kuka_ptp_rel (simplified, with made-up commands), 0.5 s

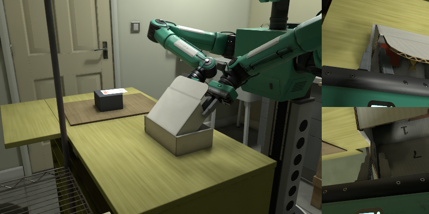R joints 105 26 -114 130 35 -88 116, 559 -69 127, 83 -2 -55, 4 100 2, 16. L joints 120 35 -126 131 -136 69 112, 567 140 135, 75 0 -66, 1 -100 2, 16. Torso joints 653. Base. Camera 1158 857 463, -48 -82 -32, -86 50 0

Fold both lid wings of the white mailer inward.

R: PTP_REL {A1 0.52, A2 0.68, A3 2.17, A4 1.85, A5 2.78, A6 -1.34, A7 1.06}
R: GRIP(15.9)
L: PTP_REL {A1 1.33, A2 0.87, A3 1.52, A4 1.70, A5 3.13, A6 1.18, A7 0.81}
